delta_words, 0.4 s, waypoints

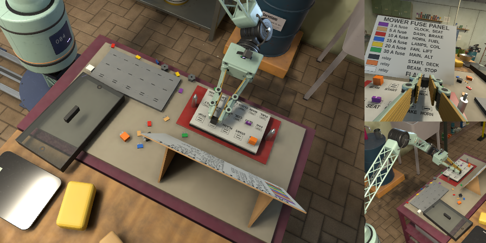R 183 853 516, -42 25 -87, -90 0 43, 21. Base. Camera 1800, 7 87 49, 100 -8 0

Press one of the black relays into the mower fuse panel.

R down 2 tipaway 1 close 21 B500500500
